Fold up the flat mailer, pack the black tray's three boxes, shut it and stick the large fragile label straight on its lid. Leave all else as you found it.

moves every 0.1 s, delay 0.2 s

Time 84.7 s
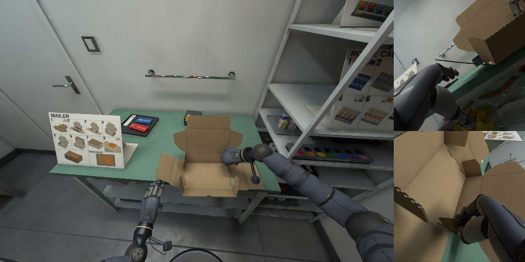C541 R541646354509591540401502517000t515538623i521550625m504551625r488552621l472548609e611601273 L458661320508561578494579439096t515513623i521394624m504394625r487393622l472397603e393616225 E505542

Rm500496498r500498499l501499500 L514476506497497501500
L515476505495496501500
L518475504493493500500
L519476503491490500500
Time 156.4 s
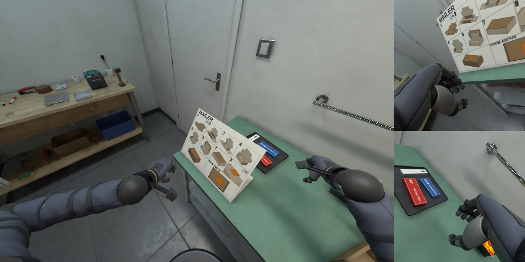C541 R608616322511598517549480585041t515519625i521575626m504575625r488575621l473578610e614612225 L471629327507597523472524407018t515470624i521437625m504437625r488436622l473434609e381596275 E505542

E496500
E477500
E446500
E413500
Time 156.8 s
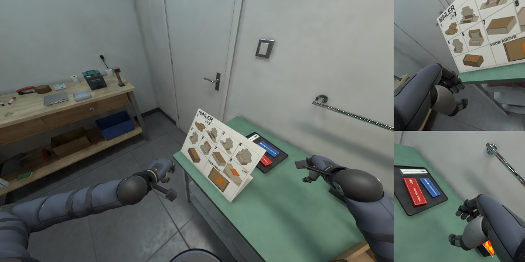C541 R607616322510598518548480585041t515519625i521575626m504575625r488575621l473578610e614612226 L470629327507597523473524407018t515470624i521437625m504437625r488436622l473434609e381596274 E504542

E390500
E385500
E398500
E429500
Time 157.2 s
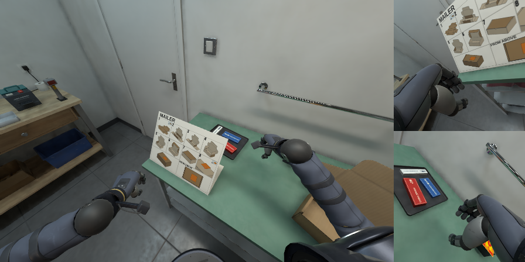C541 R568616355504598520515480597041t515519625i521575626m504575625r488575621l473578610e609612267 L438629310498597524508524403018t515470624i521437625m504437625r488436622l473434609e374596229 E484542

hold
hold
hold
hold
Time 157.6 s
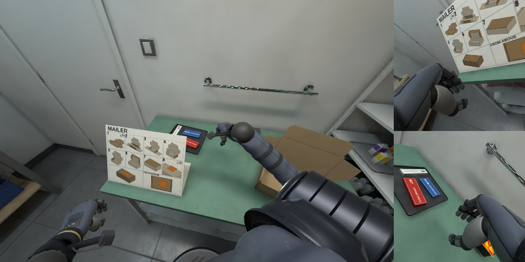C541 R528616370497598520485480597041t515519625i521575626m504575625r488575621l473578610e593612298 L417629288491597522536524410018t515470624i521437625m504437625r488436622l473434609e381596191 E466542

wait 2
R499503502500501501500r500501500
R492517515498507504500t500491500i500508500m500508500r500509500l500506500
R485533529497513508500
R478538534496515510500l500506500
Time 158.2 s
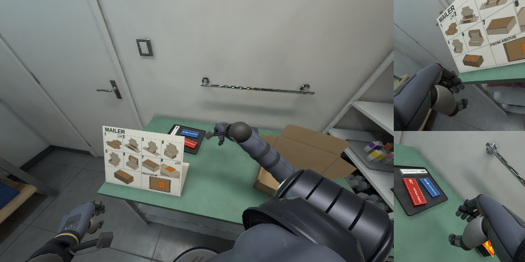C541 R526617371496598520486480597042t515519625i521575626m504576625r488576621l473578610e590614300 L417629288491597522537524410018t515470624i521437625m504437625r488436622l473434609e381596191 E466542

R475537531496516510500l500503499
R473533528497516510500
R471529526497516511500
R469524524497516511500l500501500
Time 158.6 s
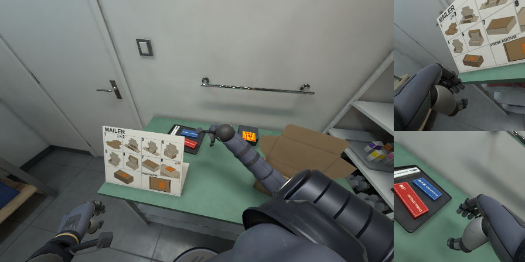C541 R517633384487598515511486598058t515510625i521583626m504583625r488584621l473585609e573623302 L417629288491597522537524410018t515470624i521437625m504437625r488436622l473434609e381596190 E466542

R465520521497516510500
R458515513497516510500
R455510505497515510500
R470505501498509506500
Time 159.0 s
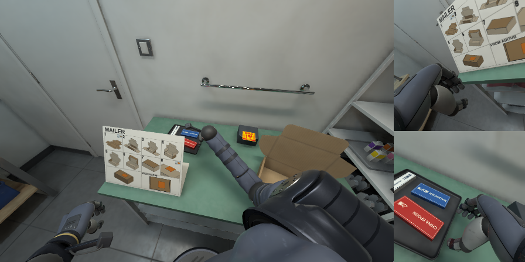C541 R504642393476596515533494594058t515510625i521583626m504583625r488584621l473587609e557626305 L417629288491597522537524410018t515470624i521437625m504437625r488436622l473434609e381596190 E466542

R489501500
R500500500500501500500
hold
hold
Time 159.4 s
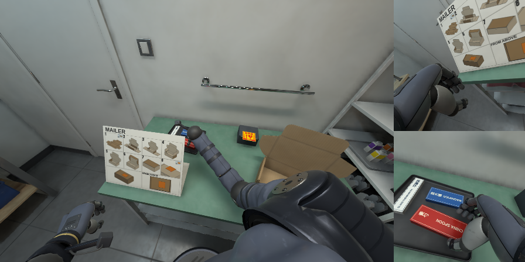C541 R492645395470594515546500589058t515510625i521583626m504583625r488584621l473586609e544627306 L417629288491597522537524410018t515470624i521437625m504437625r488436622l473434609e381596191 E466542

hold
hold
R501499499
hold
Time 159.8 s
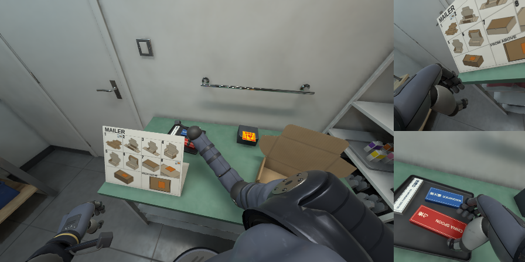C541 R491645395470594516546500589058t515510625i521583626m504583625r488584621l473586609e543627306 L417629288491597522537524410018t515470624i521437625m504437625r488436622l473434609e381596190 E466542

hold
hold
R499507501499500499500
R497514502499500497500e499498503
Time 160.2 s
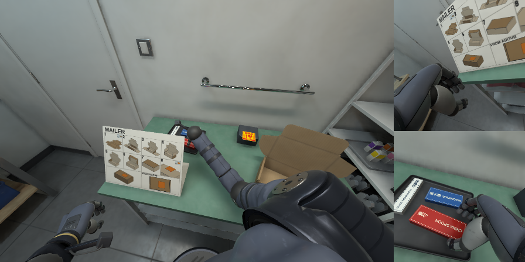C541 R492645394470594516546500589058t515510625i521583626m504583625r488584621l473586609e543627306 L417629288491597522537524410018t515470624i521437625m504437625r488436622l473434609e381596190 E466542

R497518502
R499517501
R500511499
R500503500
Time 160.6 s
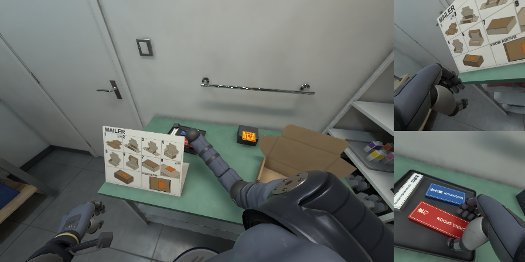C541 R491652395473595515546500589058t515510625i521583626m504583625r488584621l473586609e543627306 L417629288491597522537524410018t515470624i521437625m504437625r488436622l473434609e381596190 E466542

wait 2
Rt500503500i500496500m500496500r500496501l500495500
Rt500504500i500495500m500495500r500495501
Rm500495500r500495500l500495500
Rt500504500i500495500m500495500r500495500l500495500
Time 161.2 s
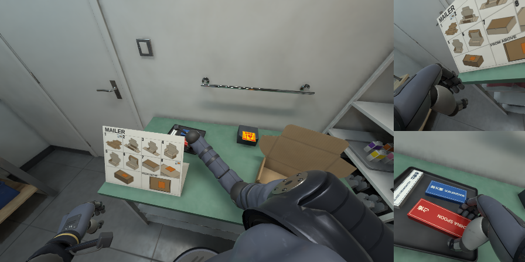C541 R491653395473595515546500589056t515511625i521581626m504582625r488582622l473584609e543627305 L417629288491597522537524410018t515470624i521437625m504437625r488436622l473434609e381596190 E466542

Rt500504500i500495500m500495500r500495500l500495500
Rt500504500i500494500m500495500r500495500l500495500
R501497500t500504499i500498499m500499499r500495500l500495500
R502485500t501515498i500494499m500498499
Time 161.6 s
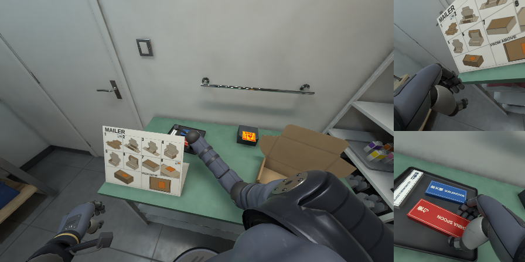C541 R491653395472595515546500589047t515514625i521576626m504576626r488576622l473577609e543627305 L417629288491597522537524410018t515470624i521437625m504437625r488436622l473434609e381596190 E466542

R507473499t501525495i499490498m500496499
R527475497t501527495i499487498m500494499r500497499
R549483495500501499500t501527494i499484497m500492498r500496499l500498500
R558485491501502499500m500491498
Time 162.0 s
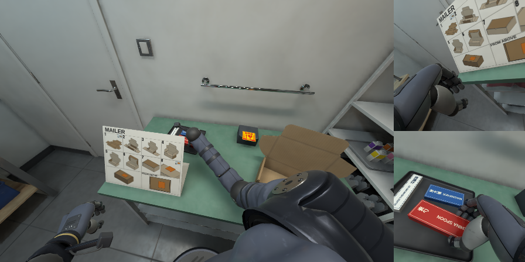C541 R492647395473595515546499589045t516516624i521576625m504576625r488575622l473573609e544627306 L417629288491597522537524410018t515470624i521437625m504437625r488436622l473434609e381596190 E466542

R555482487e542500486
R552480483501501499500t500526494e542498485
R547479483501501499500e536496485
R529486489501501499500e521497490
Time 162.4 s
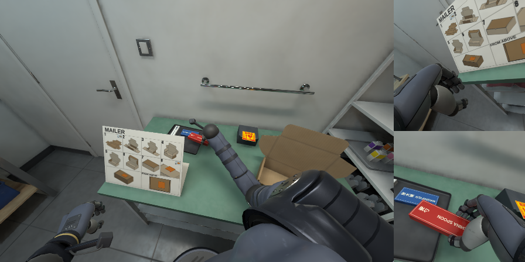C541 R517638390474595517548498588043t516516625i520575625m504575625r487574622l473572609e564627300 L417629288491597522537524410018t515470624i521437625m504437625r488436622l473434609e381596190 E466542

hold
hold
hold
hold
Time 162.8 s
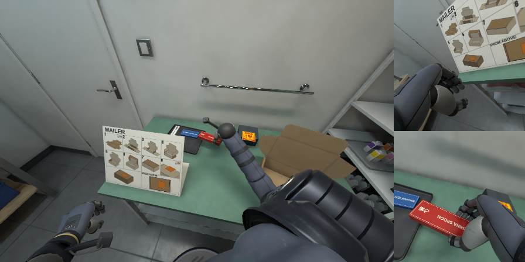C541 R527633387475595518549496587043t516516625i520575625m504575625r487574622l473572609e569626298 L417629288491597522537524410018t515470624i521437625m504437625r488436622l473434609e381596190 E466542

hold
R516495481501501501500
R531490463502501501500
R538488455502502501500
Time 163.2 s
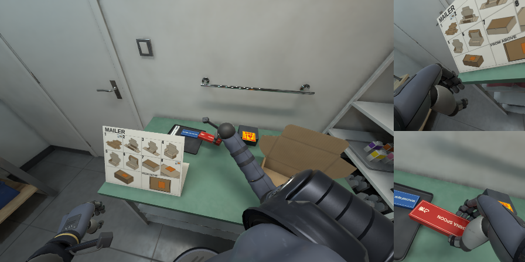C541 R527633387475595518549496587043t516516625i520575625m504575625r487574622l473572609e569626298 L417629288491597522537524410018t515470624i521437625m504437625r488436622l473434609e381596190 E466542

R539488456502502501500
R539490458502501501500t499526494e528493449
R539492460502501500500e525490446
R542496465502502500500e519488444
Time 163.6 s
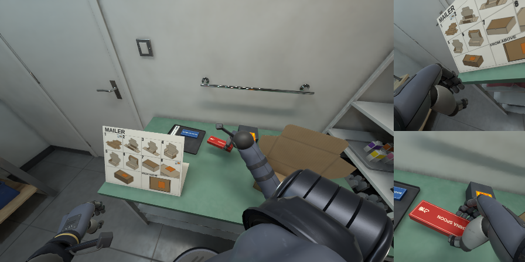C541 R544628368474594522551494586043t516516625i520575625m504575625r487574622l473572609e583625274 L417629288491597522537524410018t515470624i521437625m504437625r488436622l473434609e381596191 E466542

R546499470502502500500e514484443
R549502471502501501500e511480441
R551502470502502501500e507476439
R552500463502502500500
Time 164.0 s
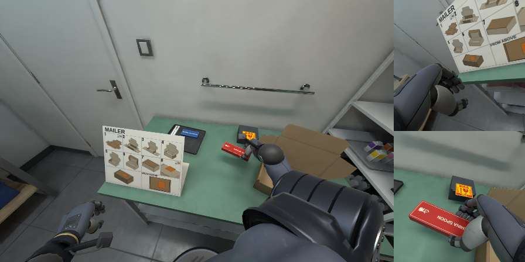C541 R563627353474593526553492584043t515516625i520575625m504575625r487574622l473572609e590619249 L417629288491597522537524410018t515470624i521437625m504437625r488436622l473434609e381596190 E466542

R552497457502502500500
R552497457502502500500
R551498460502502500500e487466451
R548501466502502500500e481481466
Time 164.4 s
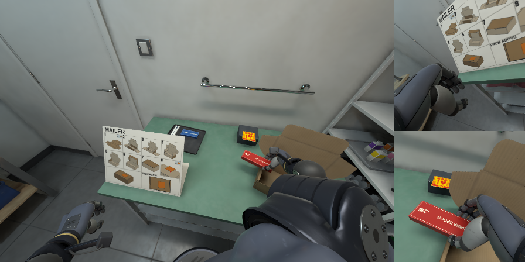C541 R585626337474592529555490583043t515516625i520575625m504575625r487574622l473572609e590603221 L417629288491597522537524410018t515470624i521437625m504437625r488436622l473434609e381596190 E466542

R542505473e491477475
R530511483498500502500e503481488
R518517491495498504500e505498502
R508528497493497505500e498519512
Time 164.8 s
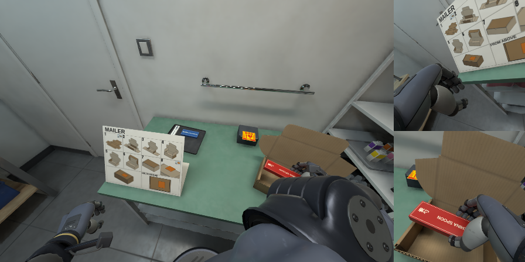C541 R605627323474592531557488581043t515516624i520575625m504575625r487574622l473572609e587594210 L417629288491597522537524410018t515470624i521437625m504437625r488436622l473434609e381596190 E466542

R503536501493497504500e491529517
R500539501e488525514
R499537500e488517507
R499530499
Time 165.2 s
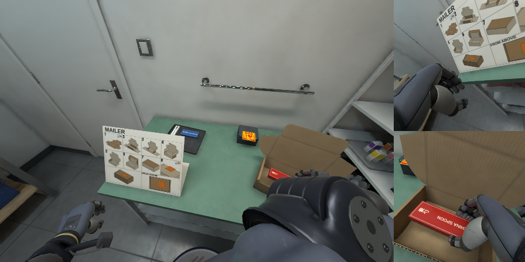C541 R608640322467592522554499584043t515516624i520575625m504575625r487574622l473572609e584603215 L417629288491597522537524410018t515470624i521437625m504437625r488436622l473434609e381596190 E466542

R499522500500500500500e499503502
R500512500e503498500
Re502498500
hold
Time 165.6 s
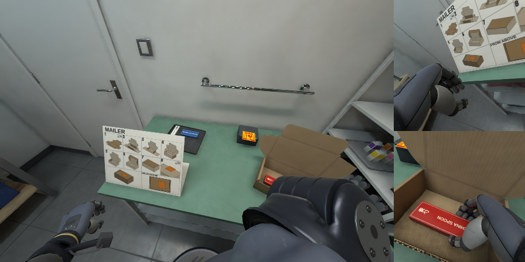C541 R608652322467592521554500584043t515516624i520575625m504575625r487574622l473572609e582605216 L417629288491597522537524410018t515470624i521437625m504437625r488436622l473434609e381596190 E466542

hold
Rt499520496i500489498m501494499r500497499
Rt500507499i500496499m500498499r500499500
Rt500499500i500501500m500501500r500501500l500501500
Rt500498500i500502500m500502500r500502500l500503500
Rt500497500i500503500m500503500r500504500l500504500
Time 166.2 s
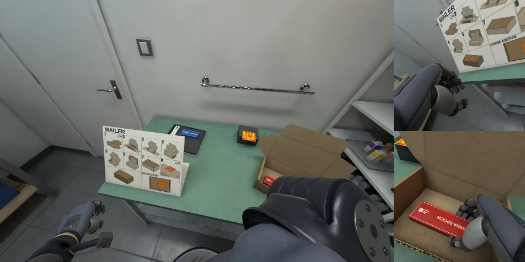C541 R608652322467592521554500584046t515515624i521576625m504576625r487575622l473572609e582605216 L417629288491597522537524410018t515470624i521437625m504437625r488436622l473434609e381596190 E466542

Rt500497500i500504500m500504500r500505500l500505500
Rt500495500i500507500m500507500r500508500l500511500
Rt500497500i500505500m500505500r500506500l500510500
hold
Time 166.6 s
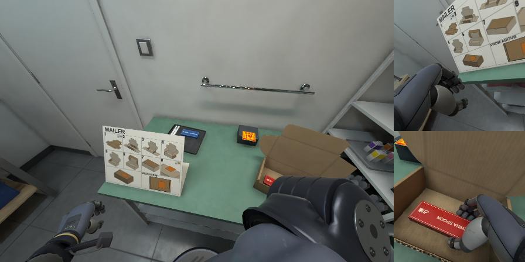C541 R608652322467592521554500584054t515511625i521581625m504580625r487581622l473578609e582605216 L417629288491597522537524410018t515470624i521437625m504437625r488436622l473434609e381596190 E466542

R500500500l500503500
R500497500t500501500
R500482500501500499500
R499464499502501498500
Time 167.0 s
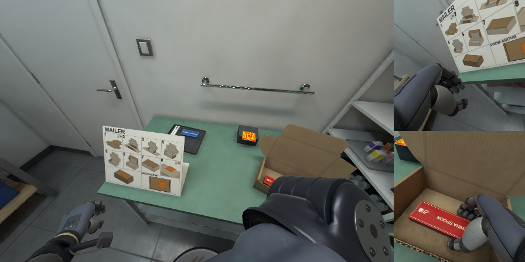C541 R608652322467592521554500584059t515509625i521583625m504583625r487584622l473586609e582605216 L417629288491597522537524410018t515470624i521437625m504437625r488436622l473434609e381596190 E466542

R497451497506503496500e505475482
R493450498509504494500e506465477
R482463507506502495500e508478489
R469480519501499497500e502512510
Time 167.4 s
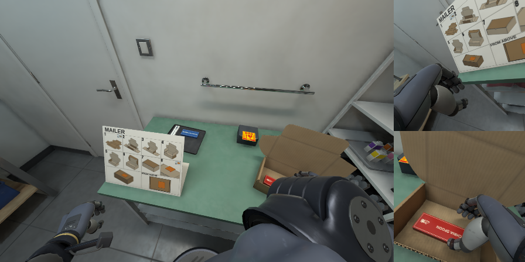C541 R607634321474592530557490582058t515510625i521583625m504583625r487584622l473586609e584595210 L417629288491597522537524410018t515470624i521437625m504437625r488436622l473434609e381596190 E466542

R458490531498497497500e500538530
R451493538497497497500
R449496545496496496500e521534558
R448499549496496496500e523530571
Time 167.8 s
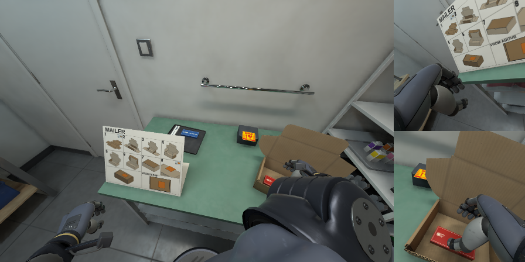C541 R590627333478593528554488583058t515510625i521583625m504583625r487584622l473586609e586606220 L417629288491597522537524410018t515470624i521437625m504437625r488436622l473434609e381596190 E466542

R447499545496496496500e514529576
R445497538496496497500e505525575
R446496532497496497500
R450497530497496496500
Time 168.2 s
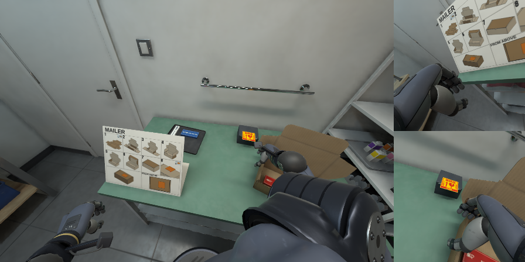C541 R567627351481596521548490587058t515510625i521583625m504583625r487584622l473586609e592618252 L417629288491597522537524410018t515470624i521437625m504437625r488436622l473434609e381596190 E466542

R456502534497496496500
R460506541497496497500
R461509546496496497500e481500561
R462510548497496497500e477497558
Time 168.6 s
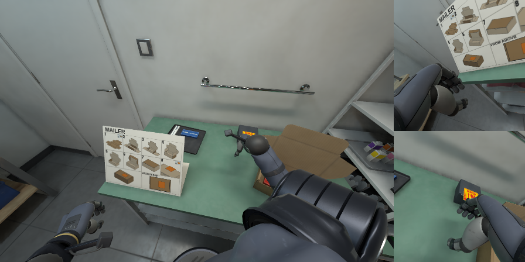C541 R550627364486598517544491590058t515510625i521583625m504583625r487584622l473586609e589622274 L417629288491597522537524410018t515470624i521437625m504437625r488436622l473434609e381596191 E466542

R462510548497496497500e472497551
R462510547497496497500e467496546
R462510547497496498500e464493542
R463512547497496498500
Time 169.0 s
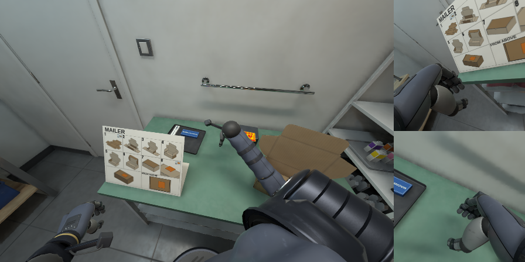C541 R533631385490599511538494592058t515510625i521583625m504583625r487584622l473586609e579621299 L417629288491597522537524410018t515470624i521437625m504437625r488436622l473434609e381596190 E466542

R464513548498496497500
R464514549498496497500
R462514545498496498500
R459514539498496498500
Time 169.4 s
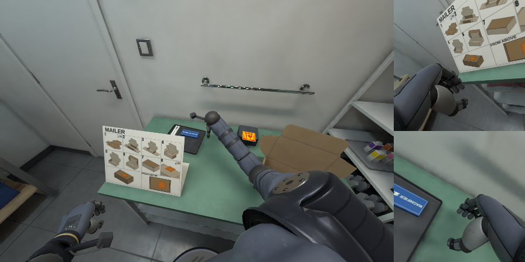C541 R518636405495600505533496594058t515510625i521583625m504583625r487584622l473586609e562617317 L417629288491597522537524410018t515470624i521437625m504437625r488436622l473434609e381596190 E466542

R450514524497496497500
R446511510498496498500
R463507502499497499500
R485503499500499500500
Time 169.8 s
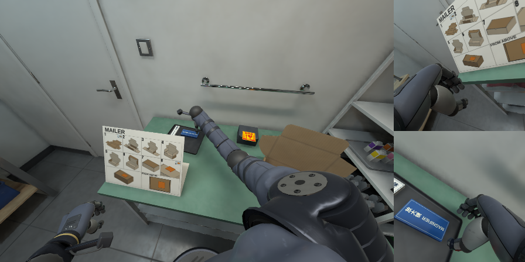C541 R497642420500600500527500596058t515510625i521583625m504583625r487584622l473586609e537607330 L417629288491597522537524410018t515470624i521437625m504437625r488436622l473434609e381596190 E466542

hold
hold
hold
R499501499
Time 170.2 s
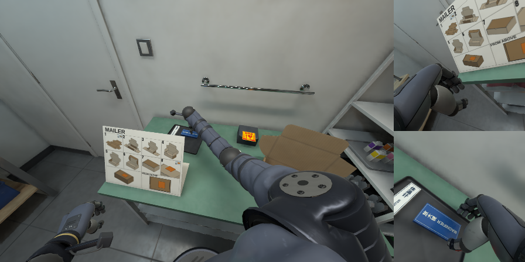C541 R493643420501600500527500596058t515510625i521583625m504583625r487584622l473586609e534606331 L417629288491597522537524410018t515470624i521437625m504437625r488436622l473434609e381596190 E466542

R498507499500501502500
R496518500501502504500
R496525500501502505500
R497523500
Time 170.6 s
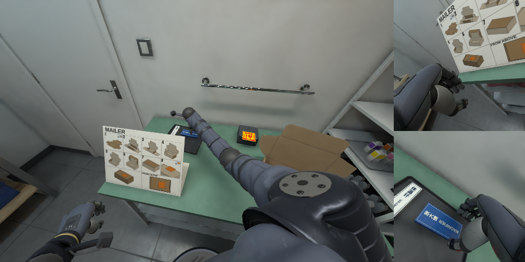C541 R493645420498600500528500596058t515510625i521583625m504583625r487584622l473586609e534607331 L417629288491597522537524410018t515470624i521437625m504437625r488436622l473434609e381596190 E466542

R499515500
hold
hold
hold
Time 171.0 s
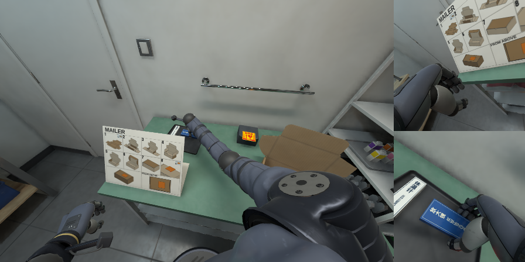C541 R492653420495600501529500596058t515510625i521584625m504584625r487584622l473586609e533609328 L417629288491597522537524410018t515470624i521437625m504437625r488436622l473434609e381596190 E466542

hold
R500500500t500501500i500499500m500499500r500499500
Rt500505500i500495500m500495500r500495500l500496500
hold
Ri500495500m500495500r500495500l499496500
Rt500501500i500499500m501500500r500495500l499495500
Rt501512499i500495500m500498500
